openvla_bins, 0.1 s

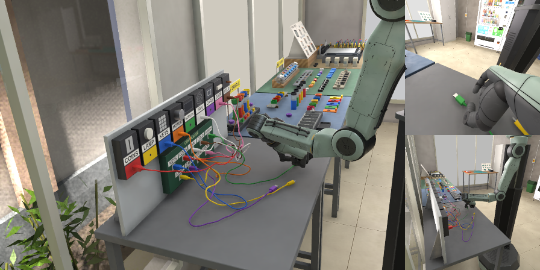R 366 105 1488, 20 64 74, 96 3 -29, 15, tips 22 32 128, 23 80 130, 8 52 90, -13 49 79. Base. Camera 1550, -8 -93 -36

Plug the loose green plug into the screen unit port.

128 127 131 128 130 129 35 128 128 128 128 128 128 128 128 128 128 128 128 128 128 128
